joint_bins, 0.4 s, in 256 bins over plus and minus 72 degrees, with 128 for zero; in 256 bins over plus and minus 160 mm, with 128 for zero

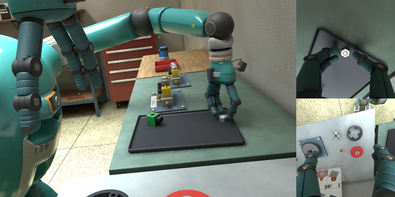R joints 17 134 29 101 -47 94 122, 408 -328 238, 0 0 -100, 0 100 0, 126, tips 0 -75 146, 12 74 147, -12 74 147. L joints 124 44 -94 65 -72 82 -12, 625 106 32, 0 0 -100, 54 -84 0, 34, tips 0 26 145, 12 -25 147, -12 -25 146. Torso joints 387. Base. Camera 574 -616 317, -20 93 -30, 98 17 -13

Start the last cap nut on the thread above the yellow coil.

128 128 128 128 128 128 128 255 128 128 128 128 128 128 128 128 128 127 127 128 128 127 127 129 69 128 128 128 128 128 128 128 128 128 128 128 128 128
